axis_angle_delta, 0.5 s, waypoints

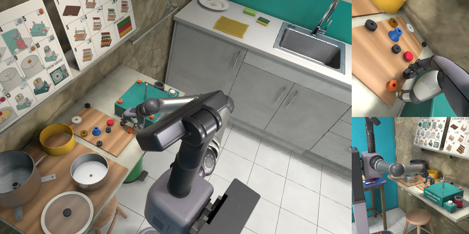R 467 -246 57, 1 0 -100, 98 18 1, 37, tips 13 14 105, 21 64 106, 5 64 105, -8 34 56. Base. Camera -66 347 1020, 31 -60 -74, -79 -60 16

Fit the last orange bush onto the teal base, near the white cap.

position: -0.5 0.4 -1.2; rotation: 0.34 0.26 0.91 0.5; gripper: 3.7; thumb: 0.0 0.0 0.0; index: 0.0 0.0 0.0; middle: 0.0 0.0 0.0; ring: 0.0 0.0 -0.1
base: 0.0 0.0 0.0
